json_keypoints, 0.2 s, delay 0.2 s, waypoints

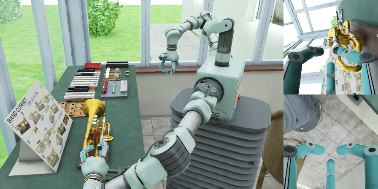R 345 -219 218, 0 0 -100, 60 -80 0, 27, tips 0 -22 132, 18 11 133, -19 11 133. L 371 504 140, 51 -86 3, -29 -20 -94, 33, tips 0 25 146, 21 -13 146, -21 -12 146. Base. Camera -122 1114 735, 40 -81 -43, -90 -45 0
{"right": {"points": [344.9, -219.7, 338.0, 330.4, -200.7, 218.1, 358.8, -238.0, 217.9], "thumb": [0.0, -21.6, 132.3], "index": [18.2, 10.6, 133.0], "middle": [-18.8, 11.0, 132.7]}, "left": {"points": [309.7, 607.0, 136.2, 362.9, 498.2, 115.0, 378.1, 508.9, 164.7], "thumb": [0.0, 24.7, 146.4], "index": [21.3, -12.7, 146.3], "middle": [-21.0, -11.9, 146.1]}, "base": [0.0, 0.0, 0.000]}

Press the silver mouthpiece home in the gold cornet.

{"right": {"points": [344.2, -219.7, 338.2, 330.2, -200.8, 218.3, 358.0, -237.4, 218.1], "thumb": [0.0, -20.6, 132.2], "index": [17.1, 11.8, 132.0], "middle": [-18.0, 11.8, 132.8]}, "left": {"points": [318.1, 600.8, 146.8, 371.1, 492.3, 124.0, 386.4, 502.3, 173.9], "thumb": [0.0, 24.2, 146.4], "index": [21.0, -12.4, 146.2], "middle": [-20.3, -11.6, 146.1]}, "base": [-0.1, 0.0, 0.000]}
